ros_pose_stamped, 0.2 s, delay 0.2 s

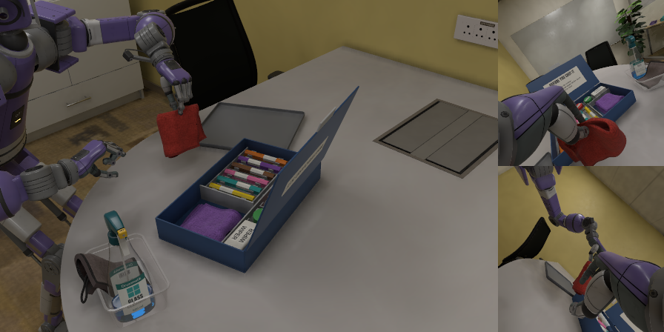R 422 -89 118, 37 62 -69, 14 69 71, 25, tips 15 19 124, 15 75 125, 7 43 75, -10 40 66. L 532 77 205, 18 -25 -95, -85 44 -27, 0, tips 16 -37 123, 17 -57 124, 7 -45 63, -10 -44 55. Base. Camera 1138 -1020 847, -29 78 -56, 95 32 -4
right_pose: {position: {x: 0.4215, y: -0.0891, z: 0.1184}, orientation: {x: 0.137, y: 0.908, z: 0.366, w: 0.150}}
right_gripper: {position: 0.0249}
right_thumb: {thumb_x: 0.0151, thumb_y: 0.0190, thumb_z: 0.1243}
right_index: {index_x: 0.0153, index_y: 0.0746, index_z: 0.1254}
right_middle: {middle_x: 0.0066, middle_y: 0.0432, middle_z: 0.0746}
right_ring: {ring_x: -0.0098, ring_y: 0.0401, ring_z: 0.0659}
left_pose: {position: {x: 0.5323, y: 0.0771, z: 0.2051}, orientation: {x: -0.505, y: 0.850, z: -0.152, w: 0.013}}
left_gripper: {position: 0.0000}
left_thumb: {thumb_x: 0.0164, thumb_y: -0.0371, thumb_z: 0.1234}
left_index: {index_x: 0.0171, index_y: -0.0568, index_z: 0.1244}
left_middle: {middle_x: 0.0068, middle_y: -0.0451, middle_z: 0.0625}
left_ring: {ring_x: -0.0099, ring_y: -0.0437, ring_z: 0.0554}
base: {forward: 0.0000, left: 0.0000, turn_left: 0.000}

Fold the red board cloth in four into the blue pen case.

right_pose: {position: {x: 0.4213, y: -0.0889, z: 0.1186}, orientation: {x: 0.137, y: 0.908, z: 0.366, w: 0.150}}
right_gripper: {position: 0.0251}
right_thumb: {thumb_x: 0.0153, thumb_y: 0.0193, thumb_z: 0.1243}
right_index: {index_x: 0.0153, index_y: 0.0737, index_z: 0.1254}
right_ring: {ring_x: -0.0097, ring_y: 0.0403, ring_z: 0.0658}
left_pose: {position: {x: 0.5570, y: 0.0494, z: 0.2083}, orientation: {x: -0.519, y: 0.839, z: -0.159, w: 0.022}}
left_thumb: {thumb_x: 0.0166, thumb_y: -0.0520, thumb_z: 0.1180}
left_index: {index_x: 0.0191, index_y: -0.0419, index_z: 0.1183}
left_middle: {middle_x: 0.0067, middle_y: -0.0451, middle_z: 0.0624}
left_ring: {ring_x: -0.0099, ring_y: -0.0437, ring_z: 0.0553}
